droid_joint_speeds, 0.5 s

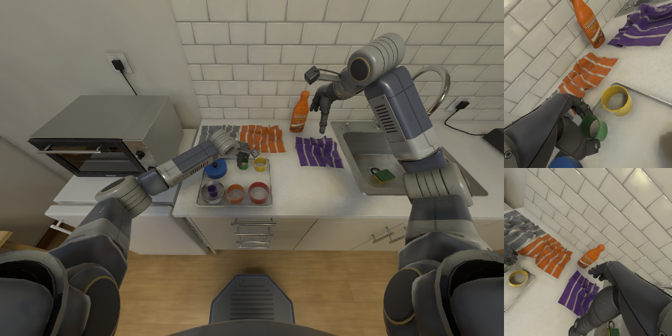R joints 38 77 -50 90 50 -98 32, 577 -216 1210, 0 0 -100, 100 0 0, 96, tips 15 -12 123, 21 106 124, 4 106 125, -13 107 122, -28 104 102. L joints 22 60 -79 71 40 -57 32, 611 40 956, 0 0 -100, -94 35 0, 43, tips 15 -17 124, 24 -75 125, 7 -75 125, -10 -41 58, -21 -40 53. Torso joints 685. Base. Head 0 52. Camera 111 -1 1540, 62 0 -79, 0 -100 0

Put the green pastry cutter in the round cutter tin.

[0.00, 0.00, 0.00, 0.00, 0.00, 0.00, 0.00, 0.00, 0.000, 0.000, 0.000, 0.000, 0.000, 0.000, 0.000, 0.000, 0.000, 0.000, 0.000, 0.000, 0.000, 0.000, 0.000, 0.11, 0.15, 0.04, 0.25, 0.12, -0.23, 0.03, 0.71, 0.000, 0.000, 0.000, 0.000, 0.000, 0.000, 0.000, 0.000, 0.000, -0.001, -0.005, -0.004, -0.002, -0.004, -0.003, -0.001, 0.000, 0.000, 0.000, 0.00, 0.00]
